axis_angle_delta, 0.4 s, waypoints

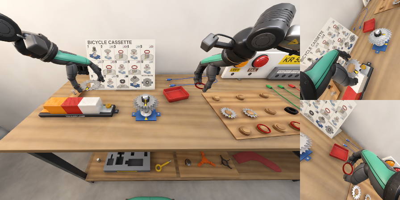R 495 -205 1054, 0 0 -100, 100 9 0, 37, tips 15 19 124, 24 71 126, 6 70 125, -10 42 57, -22 41 52. L 493 239 1058, 1 -1 -100, -81 58 -1, 74, tips 15 -6 124, 23 -99 126, 6 -92 125, -11 -43 56, -22 -42 51. Base. Head 0 33. Camera 157 0 1275, 75 0 -67, 0 -100 0

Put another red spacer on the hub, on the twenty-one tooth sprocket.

right position: -0.3 16.1 0.1; rotation: -0.81 0.54 -0.23 0.4; gripper: 2.2; thumb: 0.0 0.9 -0.1; index: -0.1 -0.4 -0.1; middle: 0.0 -0.4 -0.1; ring: 0.0 -0.1 0.1; little: 0.1 -0.1 0.1
left position: 0.0 0.0 0.0; gripper: 5.9; thumb: -0.1 -0.6 0.0; middle: 0.0 0.6 -0.1; ring: 0.0 0.0 0.0; little: 0.0 0.0 0.0
base: 0.0 0.0 0.0
